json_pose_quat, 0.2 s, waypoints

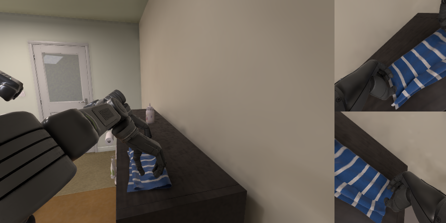R 442 -93 49, -1 0 -100, 100 -8 -1, 24, tips 15 27 124, 21 66 125, 4 67 125, -12 67 121, -28 69 109. L 452 141 50, -3 1 -100, -99 12 3, 24, tips 15 -28 124, 21 -67 125, 4 -67 125, -13 -67 121, -28 -69 109. Camera 345 -585 346, 30 93 -20, 95 -31 0
{"right": {"position": [0.442, -0.093, 0.049], "rotation": [0.003, -0.735, -0.678, 0.005], "gripper": 0.024, "thumb": [0.015, 0.027, 0.124], "index": [0.021, 0.066, 0.125], "middle": [0.004, 0.067, 0.125], "ring": [-0.012, 0.067, 0.121], "little": [-0.028, 0.069, 0.109]}, "left": {"position": [0.452, 0.141, 0.050], "rotation": [0.009, 0.663, -0.748, -0.012], "gripper": 0.024, "thumb": [0.015, -0.028, 0.124], "index": [0.021, -0.067, 0.125], "middle": [0.004, -0.067, 0.125], "ring": [-0.013, -0.067, 0.121], "little": [-0.028, -0.069, 0.109]}}

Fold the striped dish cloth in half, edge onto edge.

{"right": {"position": [0.444, -0.093, 0.042], "rotation": [0.002, -0.735, -0.678, 0.005], "gripper": 0.025, "index": [0.021, 0.067, 0.125]}, "left": {"position": [0.452, 0.143, 0.043], "rotation": [0.012, 0.676, -0.737, -0.015], "thumb": [0.015, -0.027, 0.124], "middle": [0.004, -0.066, 0.125], "little": [-0.028, -0.070, 0.109]}}
